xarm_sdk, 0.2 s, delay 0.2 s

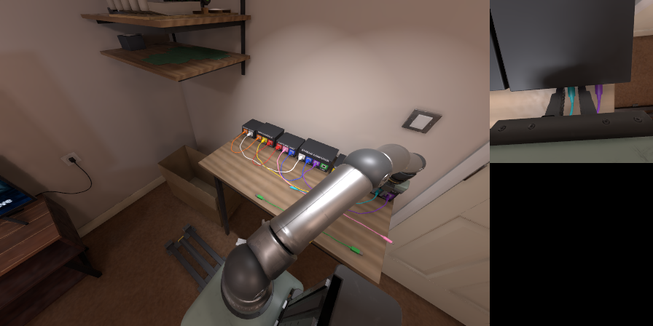R -233 -664 46, 0 -18 -98, -100 2 0, 20. Base. Camera -17 85 684, 44 -56 -70, -79 -61 0
arm.set_servo_cartesian([-233.2, -663.7, 45.8, 180.0, -10.4, -90.9])
arm.set_gripper_position(158)
base.move(0.0, 0.0, 0.0)

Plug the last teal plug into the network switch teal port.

arm.set_servo_cartesian([-200.1, -618.8, 87.6, 179.9, -10.5, -83.0])
base.move(0.1, 0.0, 0.0)
